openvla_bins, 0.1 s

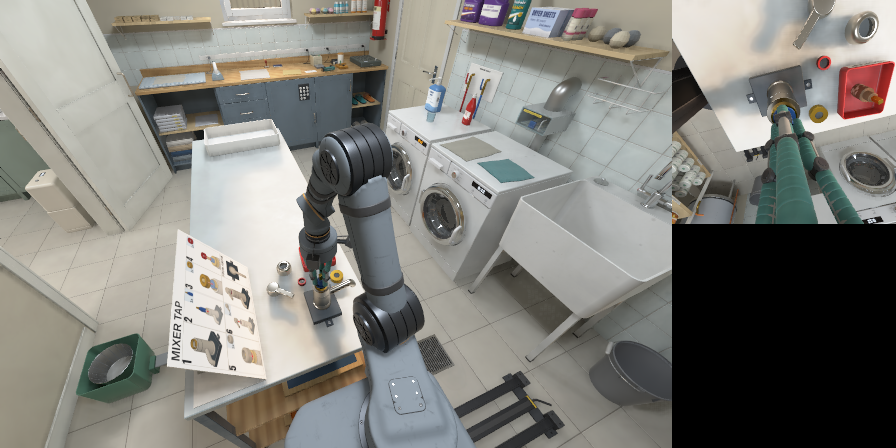R -47 171 817, 0 72 69, -77 -44 46, 20. Base. Camera 1697, 0 -73 -69

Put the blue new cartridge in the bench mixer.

128 128 128 128 128 128 73 128 128 128
